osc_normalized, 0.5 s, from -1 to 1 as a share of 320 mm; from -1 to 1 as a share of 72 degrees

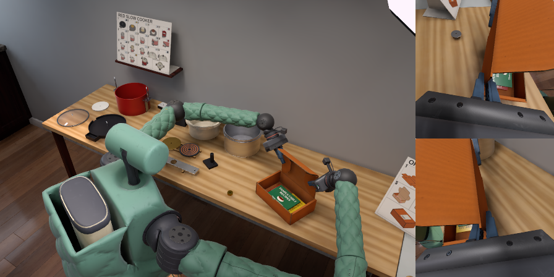R 790 -231 163, 6 71 -70, 100 -3 6, 7. L 798 -50 163, 0 -72 -70, -100 5 -6, 5. Base. Camera -215 -872 1289, 45 65 -62, 81 -58 -2

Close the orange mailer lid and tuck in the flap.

[-0.001, 0.000, -0.001, 0.001, 0.002, 0.006, 0.59, -0.001, 0.001, 0.000, 0.000, 0.000, 0.000, 0.56, 0.000, 0.000, 0.000]
